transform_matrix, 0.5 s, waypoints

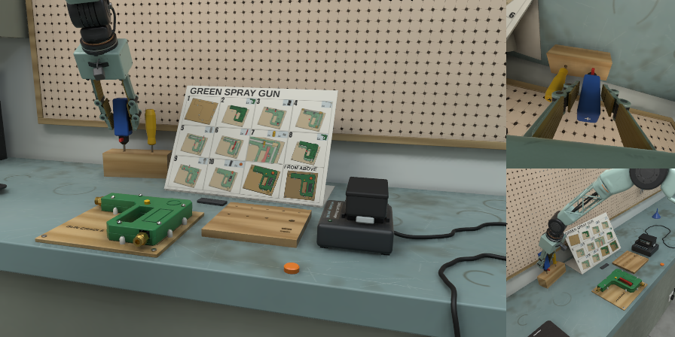R 1119 315 162, 49 8 -87, -17 98 0, 58. Camera -65 -395 349, 94 25 -24, 26 -97 1
matrix: -0.853 -0.175 0.492 1.119 -0.153 0.985 0.084 0.315 -0.499 -0.004 -0.866 0.162; gripper: 0.058

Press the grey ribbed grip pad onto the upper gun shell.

matrix: -0.851 -0.192 0.490 1.071 -0.169 0.981 0.092 0.307 -0.498 -0.004 -0.867 0.180
